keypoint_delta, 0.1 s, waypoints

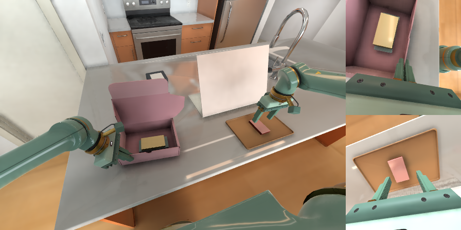R 405 447 399, 0 100 0, -97 0 -25, 68. L -159 466 221, 49 87 9, 18 0 -98, 3. Base. Camera 521, 0 73 68, 100 0 0

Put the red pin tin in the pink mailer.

R514501503501500507504501495 L500500500499500504500500495 B500500500
